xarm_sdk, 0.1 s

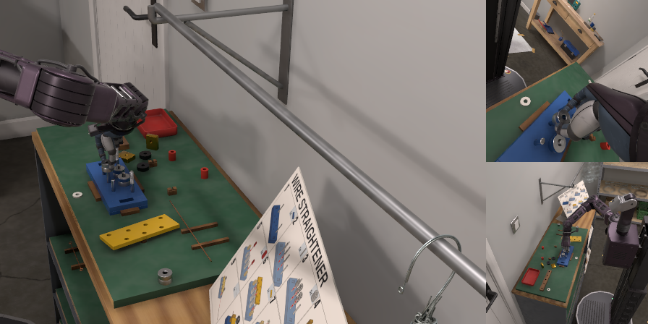R 377 -168 91, 0 0 -100, -9 100 0, 13, tips 13 22 104, 13 56 105, 6 38 52, -8 35 47, -18 34 43. Base. Camera -47 -1505 841, 44 76 -47, 87 -48 3
arm.set_servo_cartesian([377.1, -167.9, 90.7, -179.9, -0.1, -174.7])
arm.set_gripper_position(133)
arm.move_thumb(13.1, 22.0, 104.1)
arm.move_index(12.9, 56.2, 105.3)
arm.move_middle(5.8, 38.2, 52.3)
arm.move_ring(-8.3, 35.1, 47.2)
arm.move_little(-18.2, 34.0, 43.3)
base.move(0.0, 0.0, 0.0)

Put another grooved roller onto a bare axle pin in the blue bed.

arm.set_servo_cartesian([377.4, -167.2, 86.8, -180.0, 0.1, -174.4])
arm.set_gripper_position(0)
arm.move_thumb(13.9, 32.6, 101.6)
arm.move_index(14.5, 44.3, 102.2)
arm.move_middle(5.8, 38.2, 52.2)
arm.move_ring(-8.3, 35.3, 46.9)
arm.move_little(-17.8, 34.0, 43.4)
base.move(0.1, -0.1, 0.0)
